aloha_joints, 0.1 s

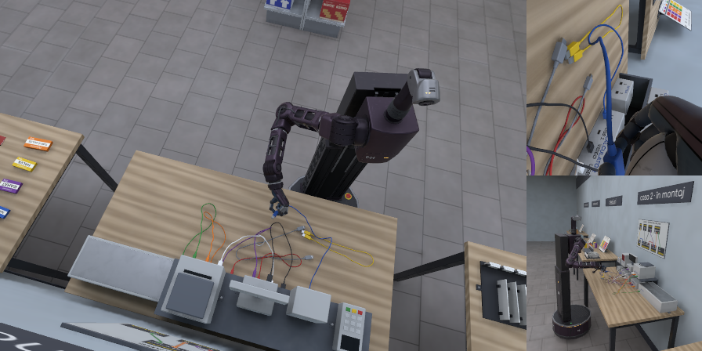R joints -53 31 41 123 90 -36 -114, 290 -387 937, 70 -38 -61, 48 88 0, 4, tips 16 27 91, 15 50 92, 6 38 53, -9 36 47, -18 35 43. Torso joints 751. Base. Camera 710 -517 2210, -43 5 -90, 0 100 6
[-0.928, 0.542, 0.710, 2.145, 1.572, -0.620, -1.987, 0.05, 0.016, 0.027, 0.091, 0.015, 0.050, 0.092, 0.006, 0.038, 0.053, -0.009, 0.036, 0.047, -0.018, 0.035, 0.043, 0.751, 0.000, 0.000, 0.000]

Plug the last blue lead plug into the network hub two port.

[-0.892, 0.660, 0.726, 2.176, 1.685, -0.718, -2.046, 0.00, 0.019, 0.052, 0.072, 0.021, 0.028, 0.075, 0.006, 0.037, 0.054, -0.009, 0.036, 0.048, -0.018, 0.035, 0.044, 0.751, 0.000, 0.000, 0.000]
